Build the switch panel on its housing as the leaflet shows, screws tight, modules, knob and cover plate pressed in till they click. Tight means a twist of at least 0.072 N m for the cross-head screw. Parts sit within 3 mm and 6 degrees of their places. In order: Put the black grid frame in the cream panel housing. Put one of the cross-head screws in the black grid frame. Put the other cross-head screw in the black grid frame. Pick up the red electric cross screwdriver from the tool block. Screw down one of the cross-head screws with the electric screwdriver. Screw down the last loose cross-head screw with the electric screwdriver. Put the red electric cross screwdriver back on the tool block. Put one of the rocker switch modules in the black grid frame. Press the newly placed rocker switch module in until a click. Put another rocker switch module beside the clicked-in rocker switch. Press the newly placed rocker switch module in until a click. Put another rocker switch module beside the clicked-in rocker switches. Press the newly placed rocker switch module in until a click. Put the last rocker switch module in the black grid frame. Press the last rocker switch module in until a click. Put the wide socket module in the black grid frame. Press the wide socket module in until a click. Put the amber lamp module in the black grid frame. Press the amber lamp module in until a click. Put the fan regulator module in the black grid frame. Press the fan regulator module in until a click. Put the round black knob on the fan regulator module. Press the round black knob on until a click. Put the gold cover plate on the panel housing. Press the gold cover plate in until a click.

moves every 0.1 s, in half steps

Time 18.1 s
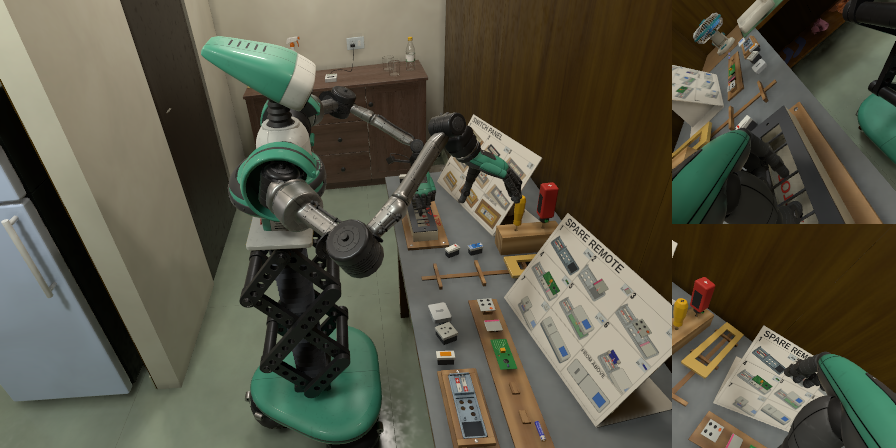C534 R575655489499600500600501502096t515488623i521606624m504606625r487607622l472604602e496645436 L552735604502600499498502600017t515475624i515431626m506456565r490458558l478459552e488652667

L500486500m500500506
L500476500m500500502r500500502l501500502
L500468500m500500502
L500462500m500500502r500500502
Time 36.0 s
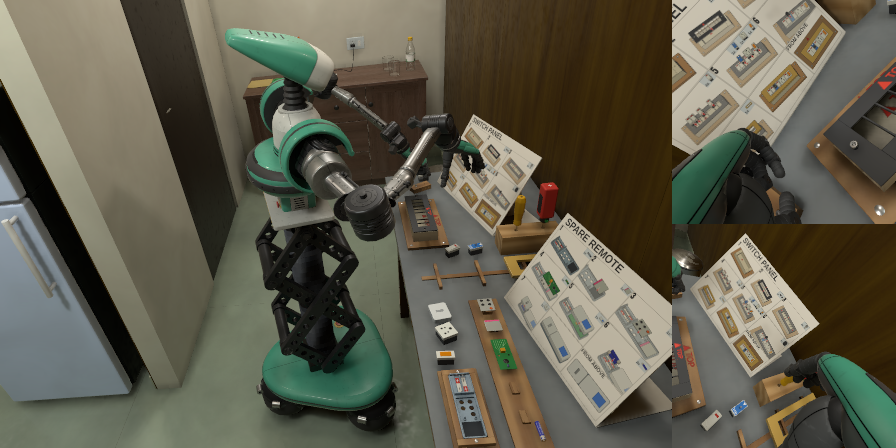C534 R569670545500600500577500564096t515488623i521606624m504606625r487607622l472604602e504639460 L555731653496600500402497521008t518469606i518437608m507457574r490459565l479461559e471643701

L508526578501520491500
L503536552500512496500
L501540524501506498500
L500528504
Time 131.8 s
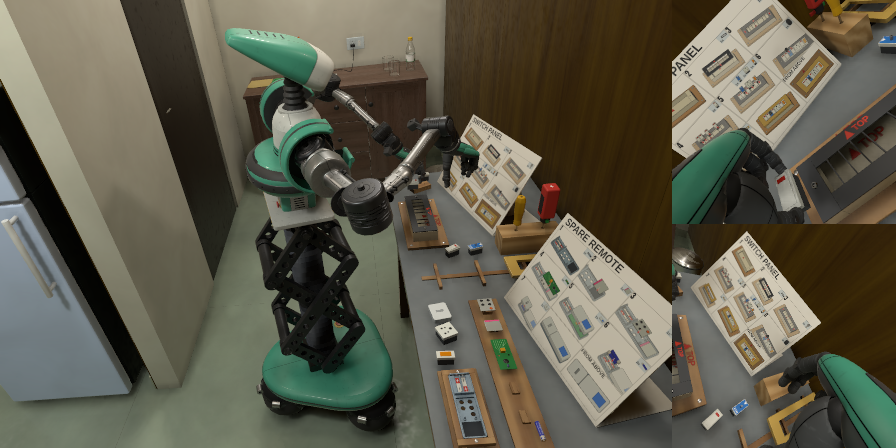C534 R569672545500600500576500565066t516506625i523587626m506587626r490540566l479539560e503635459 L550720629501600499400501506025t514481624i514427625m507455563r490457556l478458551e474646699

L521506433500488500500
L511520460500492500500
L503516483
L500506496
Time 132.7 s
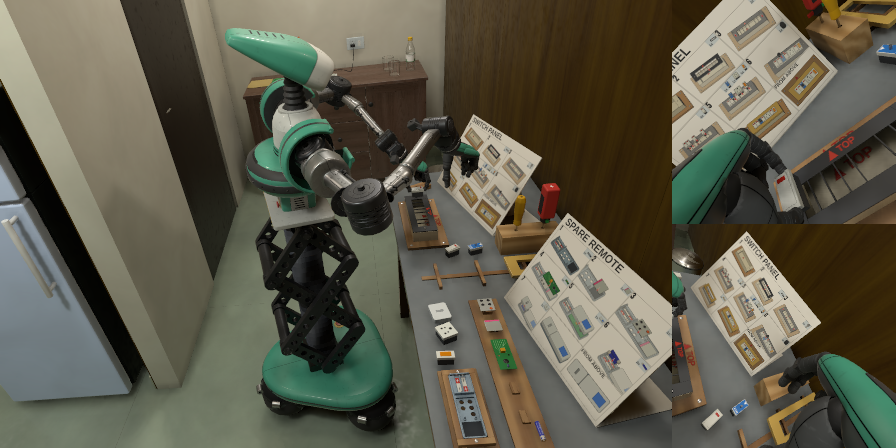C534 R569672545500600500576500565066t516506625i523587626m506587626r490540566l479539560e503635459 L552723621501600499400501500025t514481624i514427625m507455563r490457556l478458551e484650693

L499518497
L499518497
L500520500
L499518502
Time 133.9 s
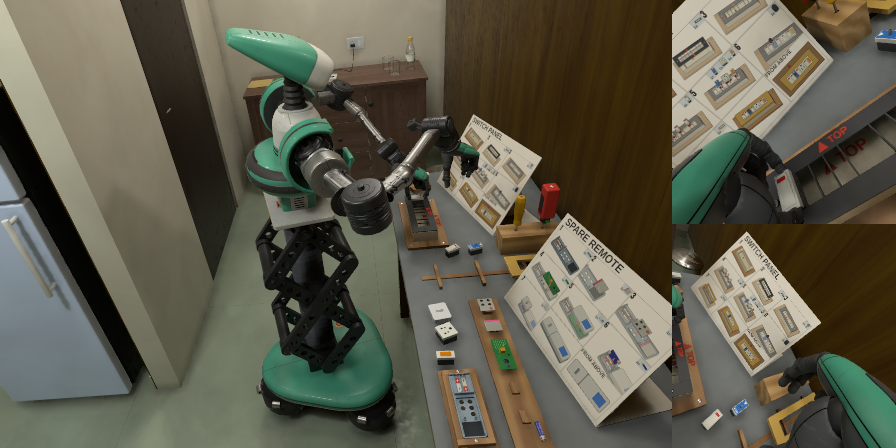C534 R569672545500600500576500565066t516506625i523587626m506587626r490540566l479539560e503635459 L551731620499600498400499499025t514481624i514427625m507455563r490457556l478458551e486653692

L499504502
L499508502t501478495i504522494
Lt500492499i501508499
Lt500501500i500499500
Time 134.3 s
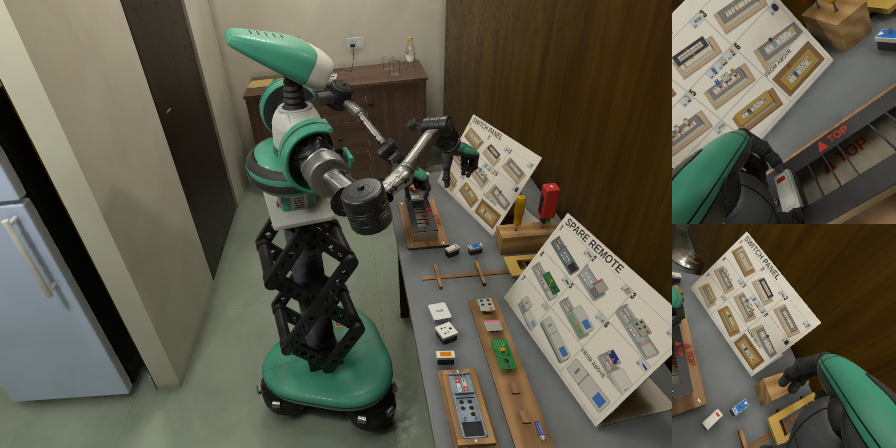C534 R569672545500600500576500565066t516506625i523587626m506587626r490540566l479539560e503635459 L552731620499600498400499499026t514482624i514426625m507455563r490457556l478458551e486653692

Lt500501500
Lt500501500i500498500
L500502500t500502500i500498500
Lt500505500i500496500m500501502r500501501l500501501
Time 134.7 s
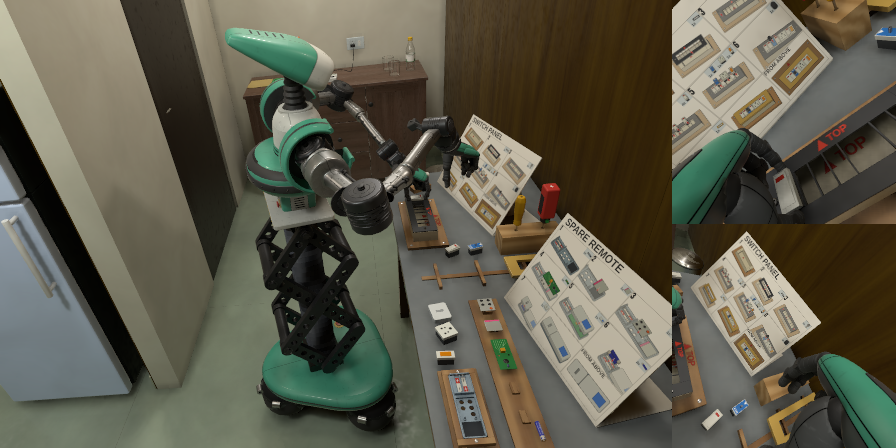C534 R569672545500600500576500565066t516506625i523587626m506587626r490540566l479539560e503635459 L551732620499600498400499499030t514484624i514424625m507455563r490457556l478458551e486653691

Lt501504500m500501505r500500503
Lt501502500i501497500m500500506r500501504l501502505
Lt501499500i501499500m500500506r500502507l501501504
L500496500501500498500m500500505l501501506
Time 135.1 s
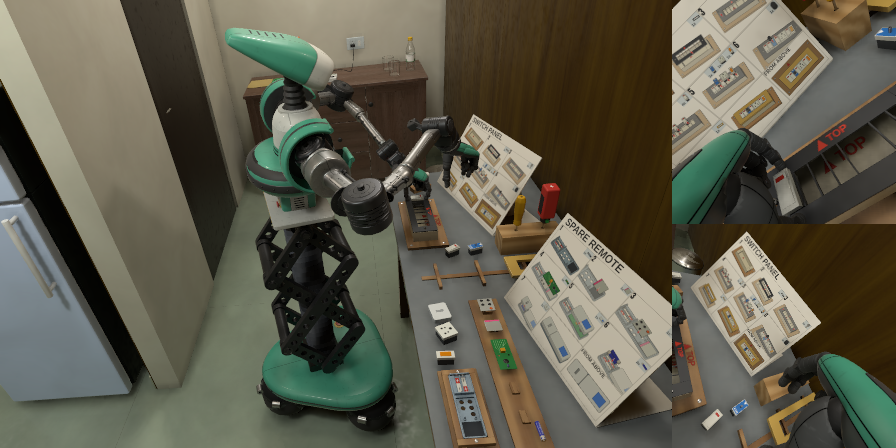C534 R569672545500600500576500565066t516506625i523587626m506587626r490540566l479539560e503635459 L551732620499600498400499499033t515486624i515420625m507456570r490459562l478460555e486653691

L494482501501500487500m500501505r500501505
L489468503502500478500t500497500i500503500l500501504
L489474503500500481500t500492500i500508500
L494488501501500491500t500488500i500512500
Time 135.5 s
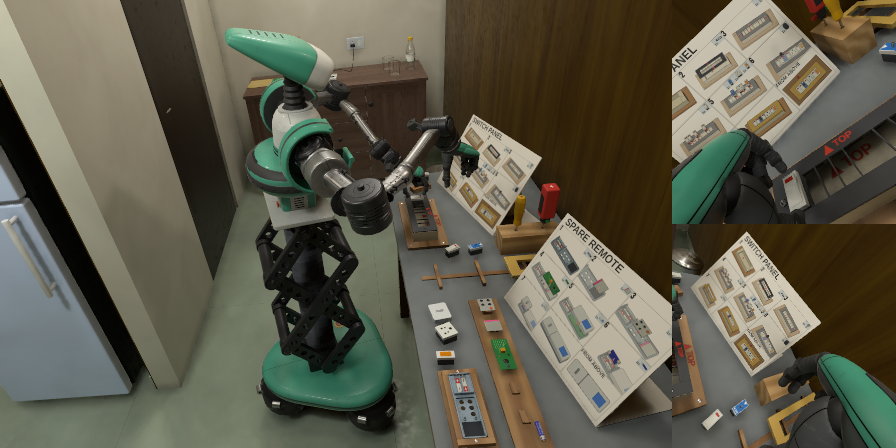C534 R569672545500600500576500565066t516506625i523587626m506587626r490540566l479539560e503635459 L550727621510599498401510499025t515481624i515426625m507456574r490460566l478461560e482654694

Lt500489500i500512500
Lt501500500i500502500l501500500
Lt501491498i501510498m500500499r500500498l501499498
L500500500t500498500i500503500m499500500r501500500l501500500
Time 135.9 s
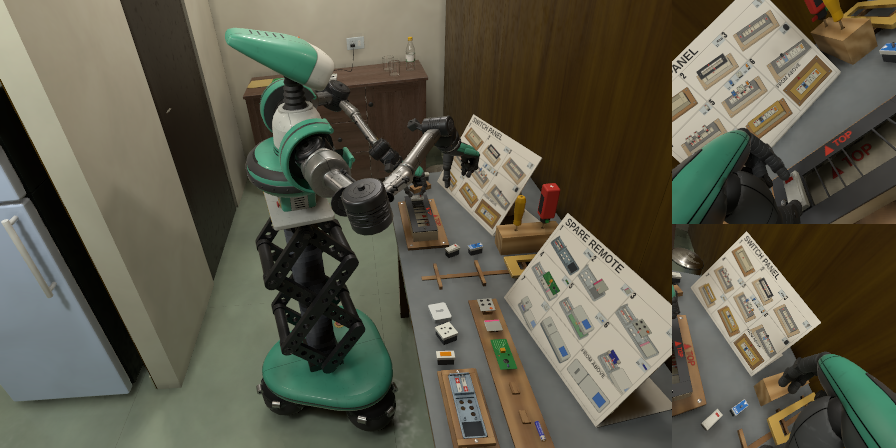C534 R569672545500600500576500565066t516506625i523587626m506587626r490540566l479539560e503635459 L550727621511599499401511499010t515471623i516437624m507456573r490460565l479461559e482654694

Lr500500501
L500502500t500500501i500501500r500500501
L500506500t501487497i502513496m500500498r500500498l500499498
L500510500t500499500i500501500m500500501r499500500l499500500
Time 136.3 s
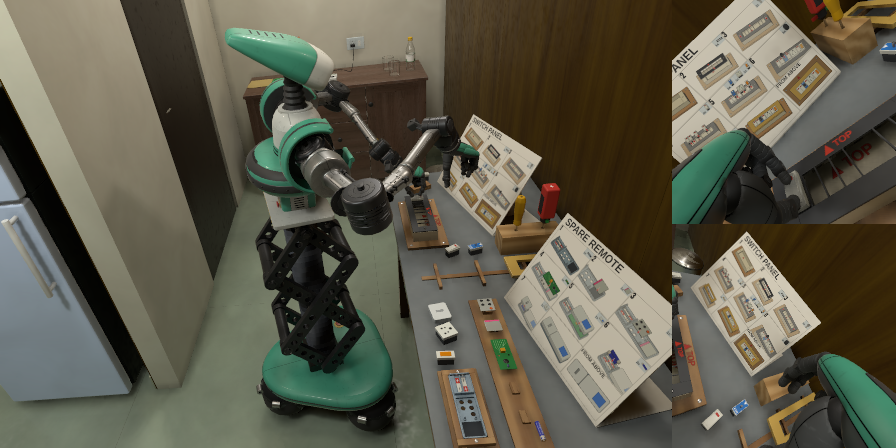C534 R569672545500600500576500565066t516506625i523587626m506587626r490540566l479539560e503635459 L550728621511599499401511499002t515467623i516444623m506456573r490460565l479461559e482654694

L498514499i499495502r500500501
L502518501t500504501r500500501l500500501
L501526503t500505502i499491502
L501532503t500506502i498490502
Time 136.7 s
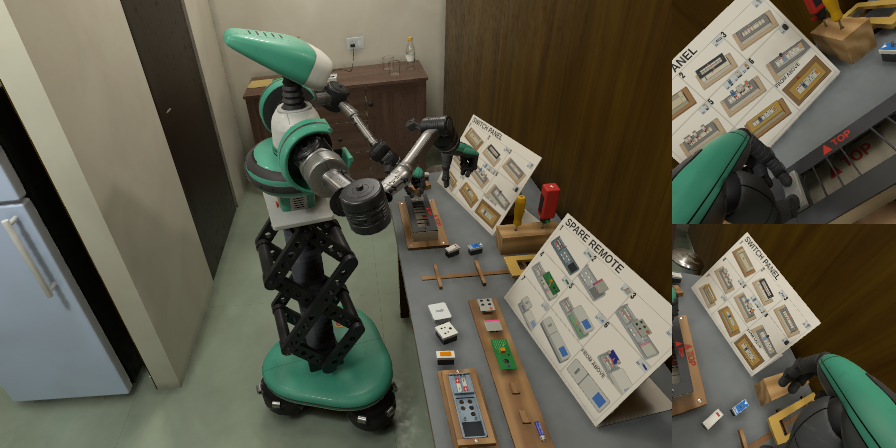C534 R568672545500600500576500565066t516506625i523587626m506587626r490540566l479539560e503635459 L550729621511599499401511499003t515467624i516443624m506456575r490460566l479461560e482655693

Li498488503
L501522503t501507502i498488503
Li498487503
Lt501508502i498486503
L501520503t501511502i497483503
L500510504t502518501i498476501
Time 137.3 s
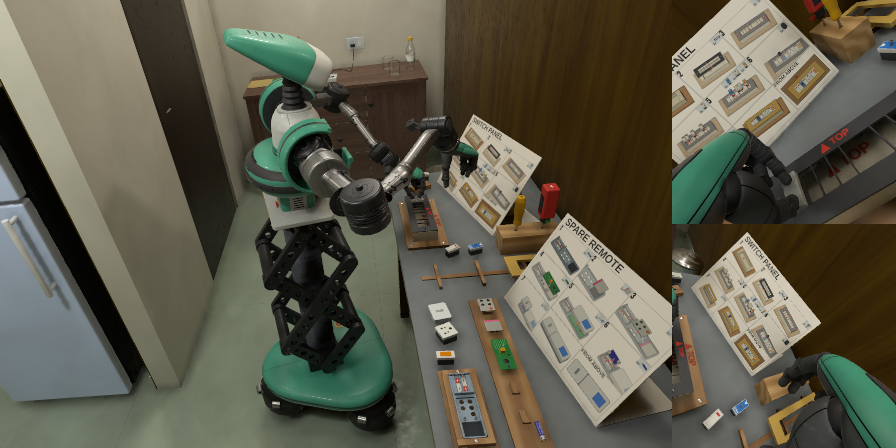C534 R568672545500600500576500565066t516506625i523587626m506587626r490540566l479539560e503635459 L550729620511599498401511499004t514467624i516441624m506456575r490460566l479461560e482656693

L500498504t502526500i498467500
L502486504t501527499i499463497e502486504
L503470499t499510499i500484498
L498458499t499499500i501505501
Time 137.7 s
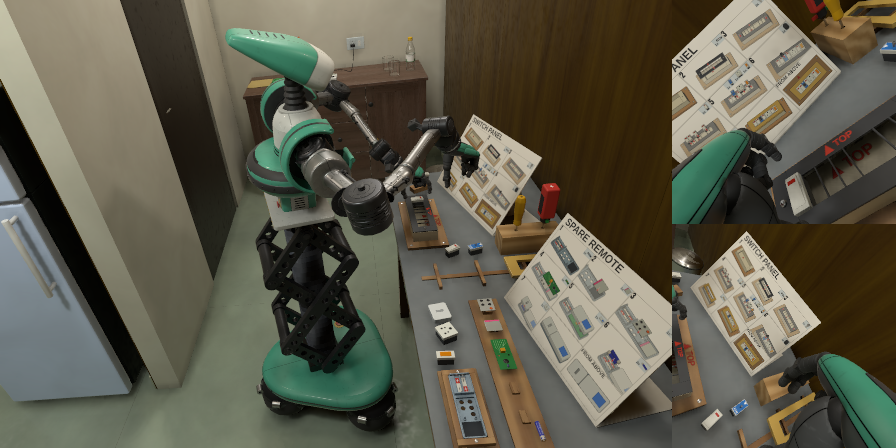C534 R569672545500600500576500565066t516506625i523587626m506587626r490540566l479539560e503635459 L551727621511599499401511499050t516495624i514404623m506456575r490460566l479461560e482654694

L500456504i501512502
L505474529499498502500i501509501
L514494561501496503500i500504500
L521506591500496504500e456480525
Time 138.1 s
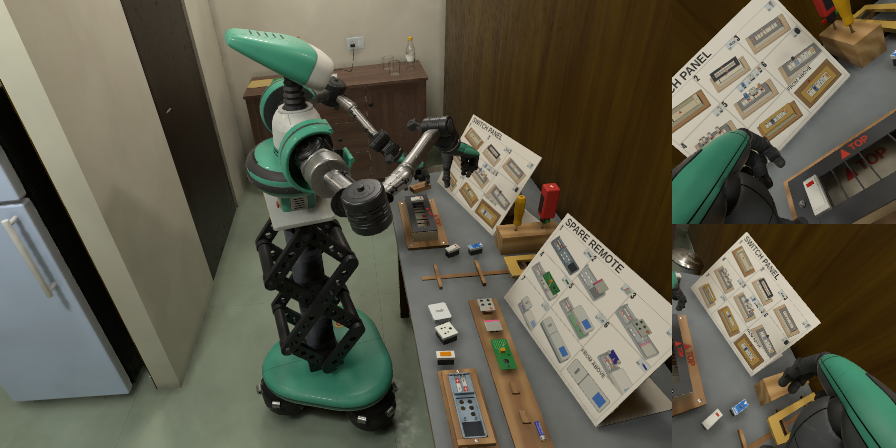C534 R569672545500600500576500565066t516506625i523587626m506587626r490540566l479539560e503635459 L552721627510600499401510498039t515490624i515416625m506456575r490460566l479461560e478650697

L527508608500494504500e450476528
L529510619500494504500e449480525
L527510623501494506500e458482519
L527510623501494506500e465484514
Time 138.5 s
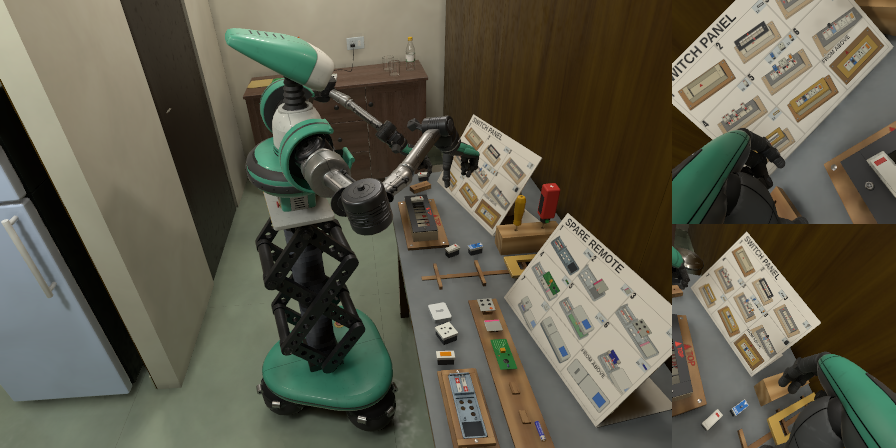C534 R569672545500600500576500565066t516506625i523587626m506587626r490540566l479539560e503635459 L557723650506600499400506494039t515490624i515416625m506456575r490460566l479461560e469646702

L530510622500494504500e472486511
L528512618500494504500e481488507
L526510610501494503500
L518518582501496503500
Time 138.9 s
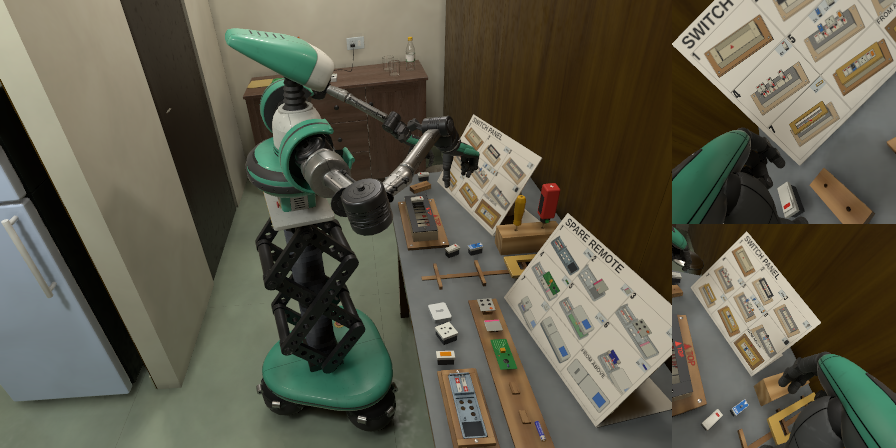C534 R569672545500600500576500565066t516506625i523587626m506587626r490540566l479539560e503635459 L563726674503600499401503490039t515490624i515416625m506456575r490460566l479461560e465644703

L511526551
L505522522502498501500
hold
hold
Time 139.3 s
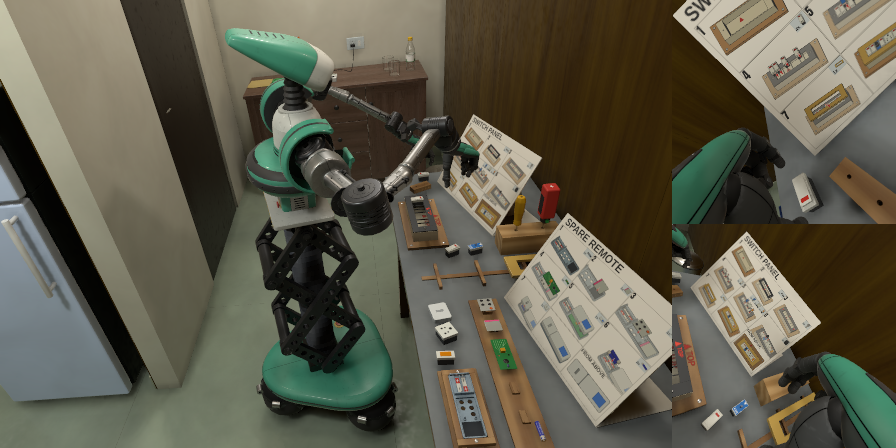C534 R569672545500600500576500565066t516506625i523587626m506587626r490540566l479539560e503635459 L565730681502600500401502489039t515490624i515416625m506456575r490460566l479461560e466645703

hold
L504520500
L510540499500502500500
L508552498
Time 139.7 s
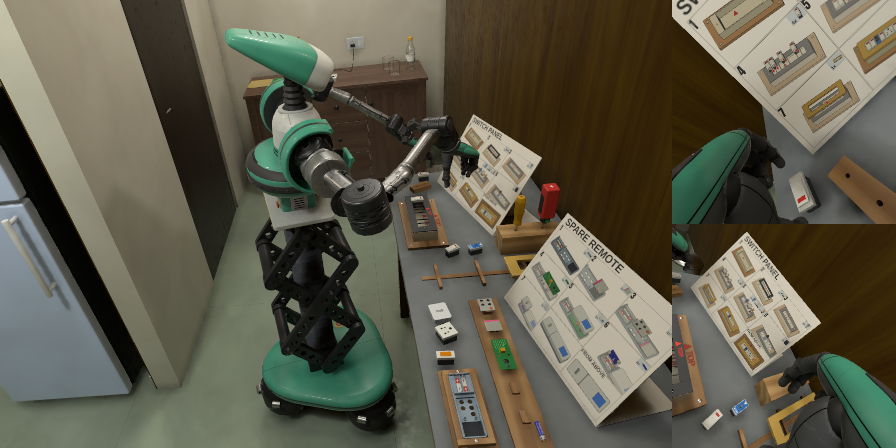C534 R569672545500600500576500565066t516506625i523587626m506587626r490540566l479539560e503635459 L566733681502600500401502489039t515490624i515416625m506456575r490460566l479461560e468646702

L506548499
L503530499
L500510500
hold
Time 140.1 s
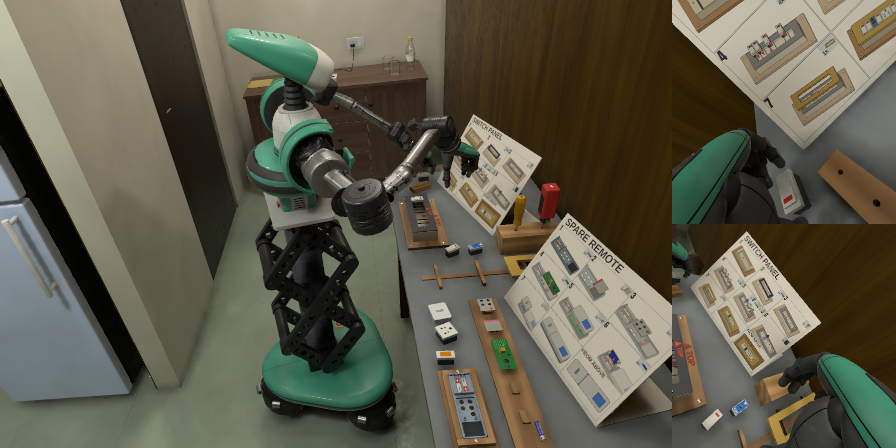C534 R569672545500600500576500565066t516506625i523587626m506587626r490540566l479539560e503635459 L567740681502600500401502489039t515490624i515416625m506456575r490460566l479461560e470649701

Lt500498500i500504500
Lt500496500i500506500
Lt500496500
Lt500496500i500505500
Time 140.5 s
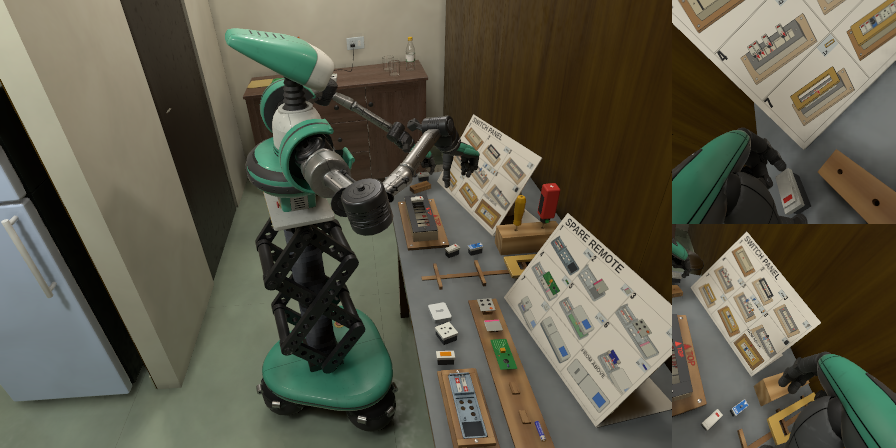C534 R569672545500600500576500565066t516506625i523587626m506587626r490540566l479539560e503635459 L566740681502600500401502489033t515487624i515421625m506456575r490460566l479461560e470649701

Lt500497500i500505500
Lt500496500
Lt500496500i500504500
Lt500496500i500504500
Lt500495500i500505500m500500499
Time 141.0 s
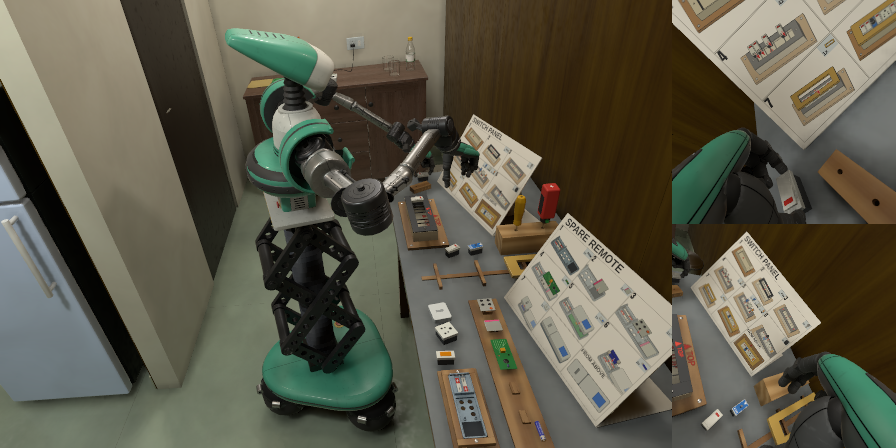C534 R569672545500600500576500565066t516506625i523587626m506587626r490540566l479539560e503635459 L566740681502600500401502489027t515483624i515426625m506457574r490460566l479461560e470649701

Lt501484497i502515497m500500497r500500497l500500498
Lt502474494i503525493m500500497l501500497
Lt502472493i503527492m500500497r500500497
Lt502471492i504529491m500500497r500500497l501499497
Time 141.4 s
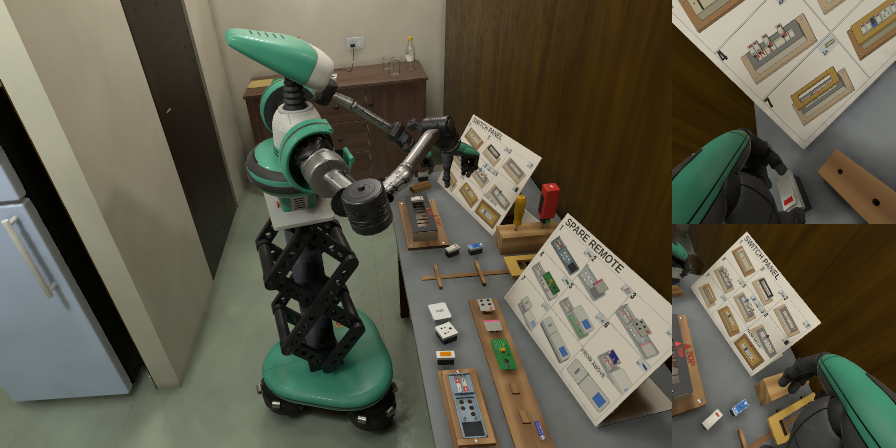C534 R569672545500600500576500565066t516506625i523587626m506587626r490540566l479539560e503635459 L566740681502600500401502489024t515481624i514427625m506457571r490460563l479461557e470649701

Lm500500497r500500497
Lm500500497r500500497l500500498
Lm500500497r500500497l500500498
hold
Lt503471492m500500497r500499498l500499498
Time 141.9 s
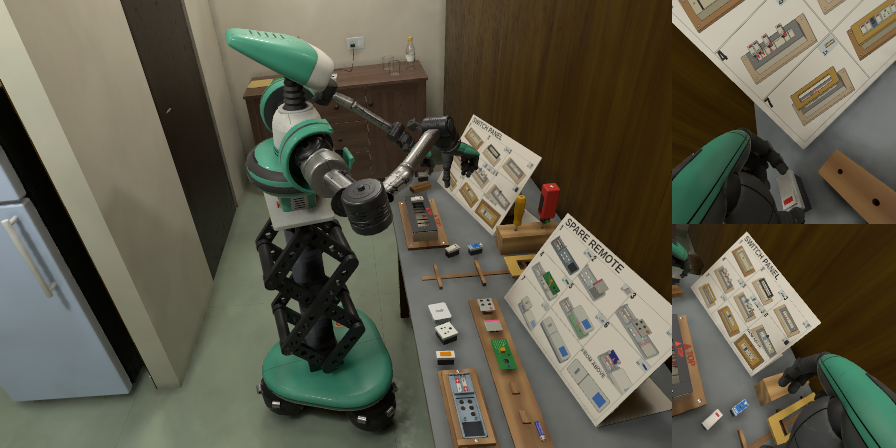C534 R569672545500600500576500565066t516506625i523587626m506587626r490540566l479539560e503635459 L566740681502600500401502489024t515481624i516427625m506457566r490460559l479460553e470649701

L500494500
L500488500
L500480500m500499498r499499499l500499499
L500470500
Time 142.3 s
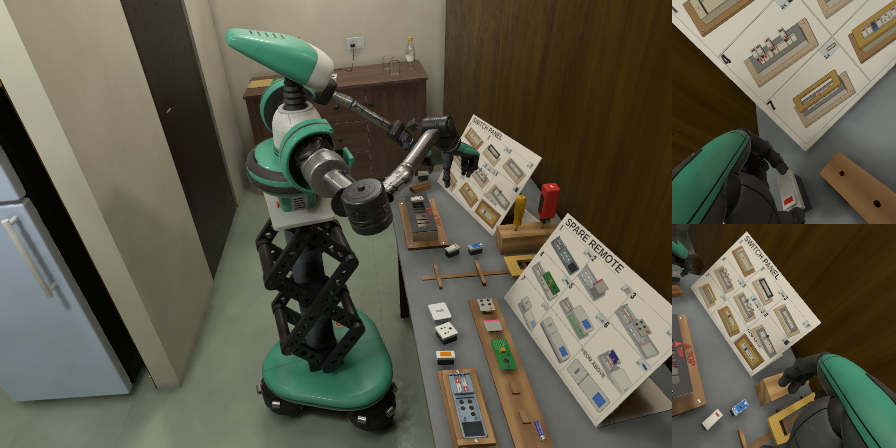C534 R569672545500600500576500565066t516506625i523587626m506587626r490540566l479539560e503635459 L566738681502600500401502489024t515481624i516427625m506456564r490459557l478459552e470649701

L498450499e489474507
L495436497500506500500t504471492m500499500r500499499l500500499
L480440487500522500500
L462456479499540502500
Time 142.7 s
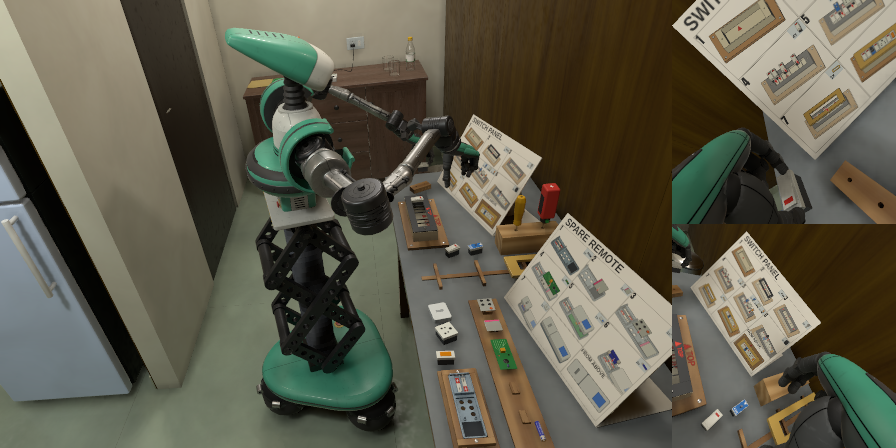C534 R569672545500600500576500565066t516506625i523587626m506587626r490540566l479539560e503635459 L565727680502600500400502495025t515481624i516427625m506455563r490458556l478458551e465643703

L450472474499552502500
L446484473499558502500
L442492471499560502500
L444492470497560501500
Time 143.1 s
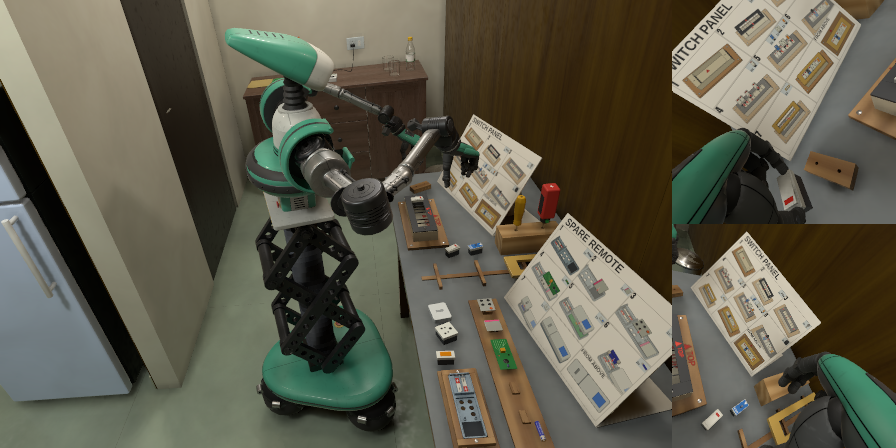C534 R569672545500600500576500565066t516506625i523587626m506587626r490540566l479539560e503635459 L554723675502600500406502533025t516481624i516427625m506455563r490458556l478458551e456641705

L444492470497560501500
L445494471497562501500
L445494471499562502500
L444492470499560502500
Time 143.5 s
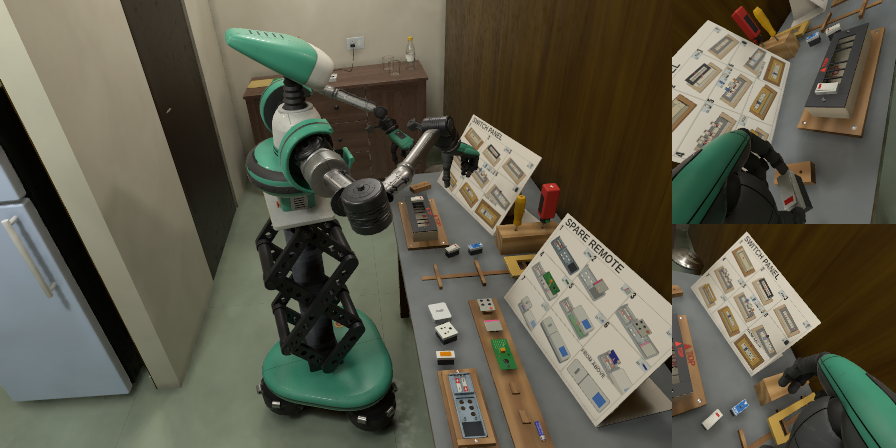C534 R569672545500600500576500565066t516506625i523587626m506587626r490540566l479539560e503635459 L543721669502600499428502569025t516481624i516427625m506455563r490458556l478458551e450642706

L442492471499560502500
L442492471497560501500
L444492472497560501500e500498500
L444494472499560502500e507494500
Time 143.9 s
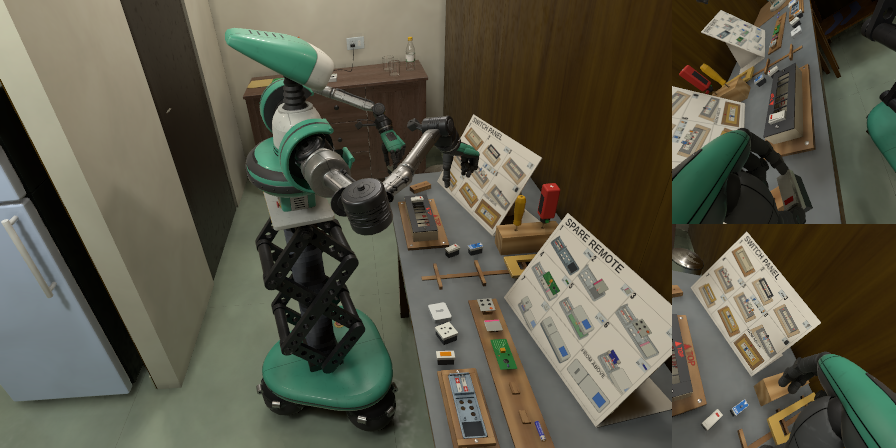C534 R569672545500600500576500565066t516506625i523587626m506587626r490540566l479539560e503635459 L531720663502600498462502593025t516481624i516427625m506455563r490458556l478458551e448642706

L445494471501562503500
L444494470501560503500
L444492472499560502500
L444492472499560502500
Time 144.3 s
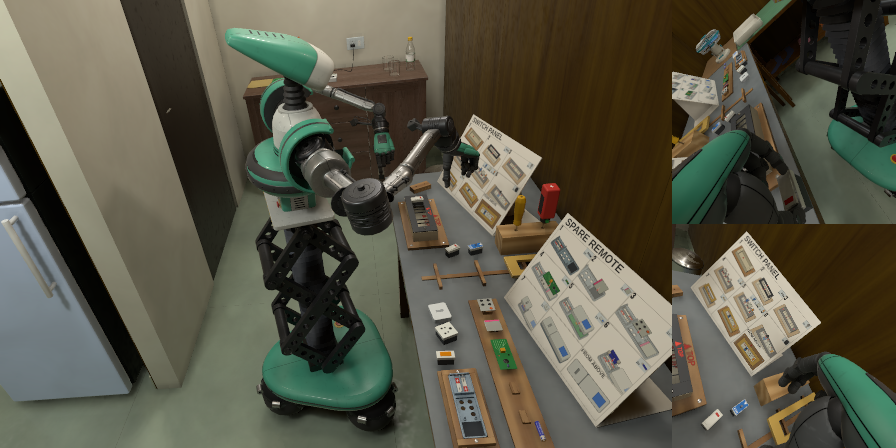C534 R569672545500600500576500565066t516506625i523587626m506587626r490540566l479539560e503635459 L520718657501600498504502600025t516481624i516427625m506455563r490458556l478458551e449642706

L444492472499558502500
L449494473501556503500
L455494477501548503500
L467496482501536503500
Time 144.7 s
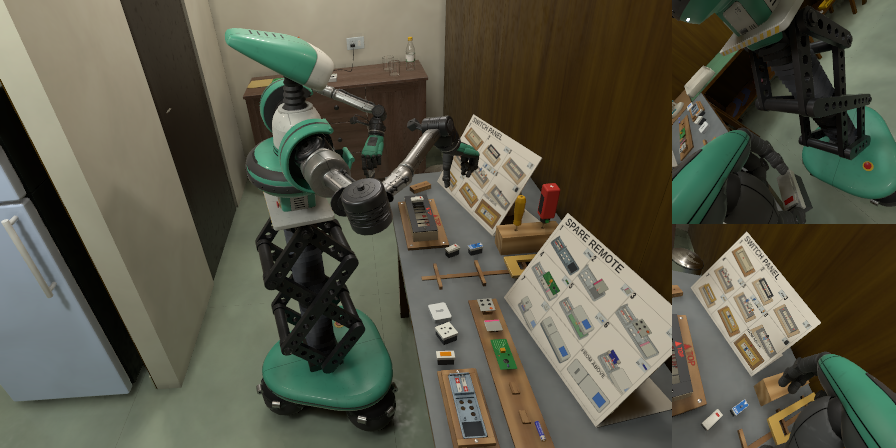C534 R569672545500600500576500565066t516506625i523587626m506587626r490540566l479539560e503635459 L509717652500600499541501591025t516481624i516427625m506455563r490458556l478458551e451642706

L480498490499520502500
hold
hold
hold
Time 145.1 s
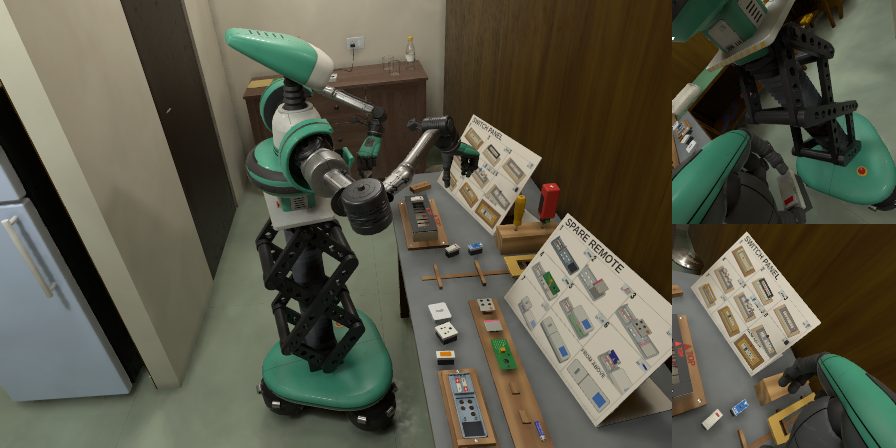C534 R569672545500600500576500565066t516506625i523587626m506587626r490540566l479539560e503635459 L507717651499600498549502587025t516481624i516427625m506455563r490458556l478458551e452642706

B500501498
B500503492
L500498500 B500506482
B500510472
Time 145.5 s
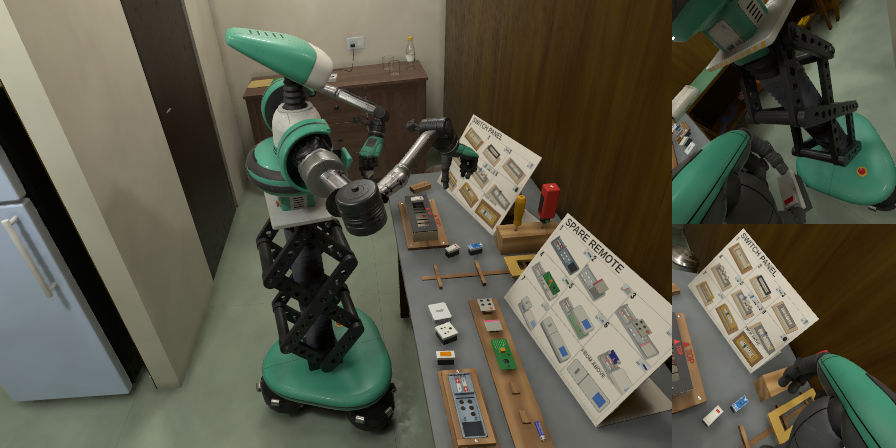C534 R567672542500600500579500562066t516506625i523587626m506587626r490540566l479539560e500635459 L509716650499600498552502585025t516481624i516427625m506455563r490458556l478458551e455642707

B499513463
B499516454
B499518445
B500521437
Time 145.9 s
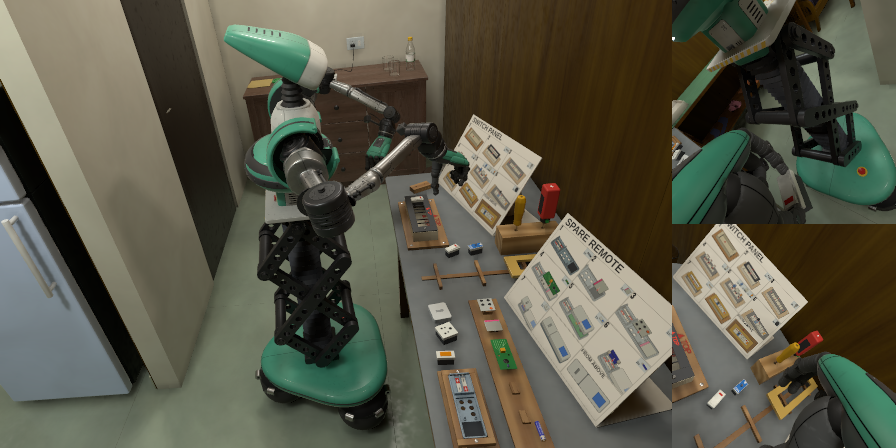C534 R559672534500600500586500551066t516506625i523587626m506587626r490540566l479539560e483635460 L516716648499600498563502577025t516481624i516427625m506455563r490458556l478458551e469642712

B500523431
B500525425
B500526420
B500528417
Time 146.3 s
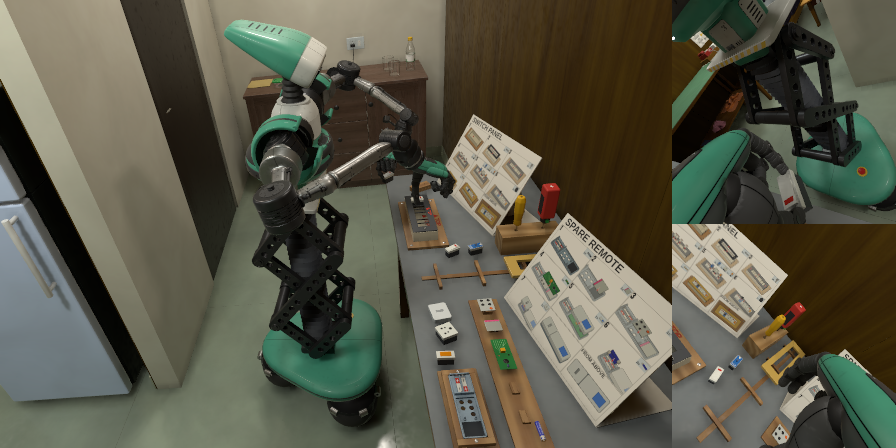C534 R545672522500600500595500531066t516506625i523587626m506587626r490540566l479539560e455635466 L528716643498600499579502562025t516481624i516427625m506455563r490458556l478458551e494642715

B500529415
B500529414
B500529413
B500528415
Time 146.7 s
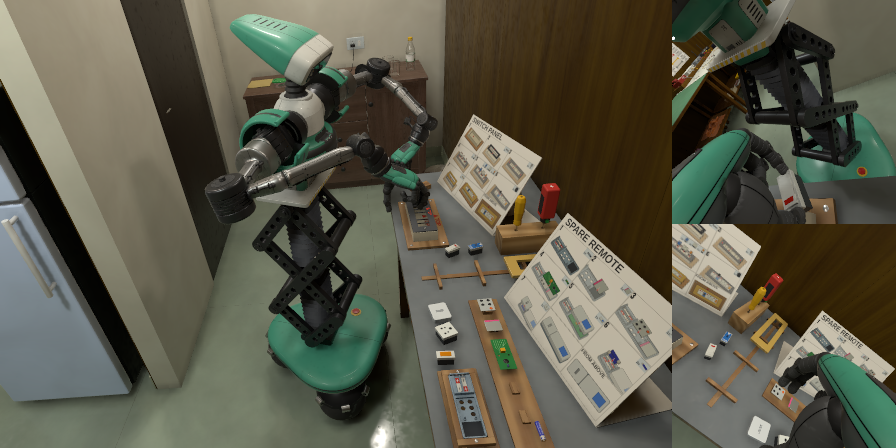C534 R525672513500600500600500507066t516506625i523587626m506587626r490540566l479539560e426635481 L539716635498600499591502541025t516481624i516427625m506455563r490458556l478458551e524642712

B500527418
B500526422
B499525426
B499523432
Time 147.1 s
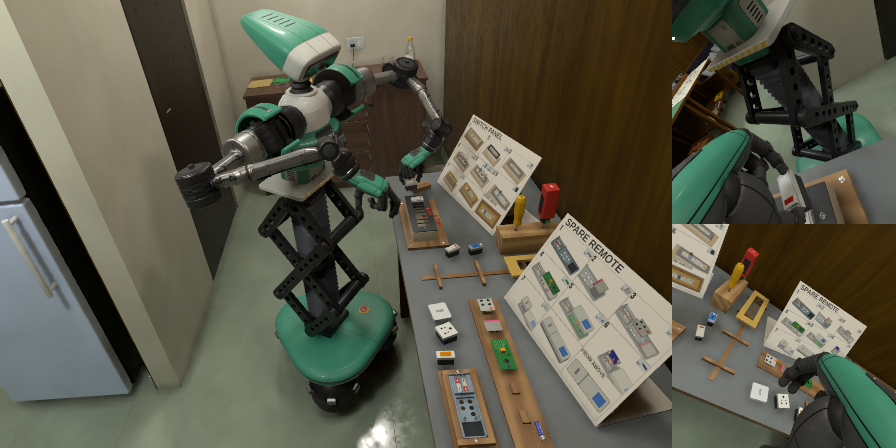C534 R507672509500600500599500485066t516506625i523587626m506587626r490540566l479539560e402635500 L546716625498600500598502520025t516481624i516427625m506455563r490458556l478458551e550642704

B500521439
B500518446
B499515455
B499512464
